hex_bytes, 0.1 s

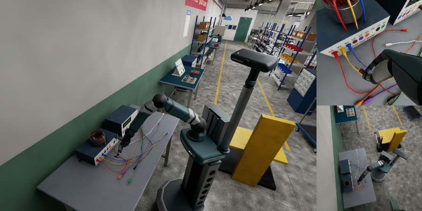R -240 1014 883, -31 74 -60, -14 59 80, 0, tips 16 35 124, 16 56 125, 7 45 63. Base. Camera 1108, 4 51 86, 100 -8 0

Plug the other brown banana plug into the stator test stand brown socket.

8A989A8067D285A92EFEE800800800800800800800800800800800800
